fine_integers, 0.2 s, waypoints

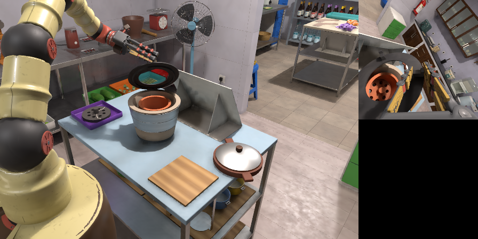R 680 265 1177, 42 -84 -35, -36 -51 78, 33. Base. Camera -97 -590 1569, 64 57 -52, 67 -74 1
67994,26470,117710,19936,-1169,6861,3281,0,0,0

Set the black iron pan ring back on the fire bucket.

65894,24032,115972,20969,-2361,7861,0,-7,2,9
